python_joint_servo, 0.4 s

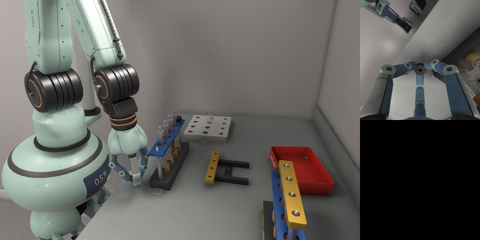R joints 21 6 144 8 22 -37, 241 -100 35, -1 0 -100, 99 15 -1, 20, tips 0 -17 146, 16 9 146, -16 9 146. Torso joints 255. Base. Camera 511 -525 406, -27 87 -41, 96 26 -7
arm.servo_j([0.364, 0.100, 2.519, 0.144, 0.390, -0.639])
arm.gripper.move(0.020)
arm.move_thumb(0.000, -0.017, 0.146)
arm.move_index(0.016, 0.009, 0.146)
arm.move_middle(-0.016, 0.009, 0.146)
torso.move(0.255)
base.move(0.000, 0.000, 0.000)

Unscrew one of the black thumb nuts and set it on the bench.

arm.servo_j([0.360, 0.160, 2.529, 0.169, 0.317, -0.661])
arm.gripper.move(0.005)
arm.move_thumb(0.000, -0.004, 0.139)
arm.move_index(-0.002, -0.001, 0.136)
arm.move_middle(0.001, 0.000, 0.136)
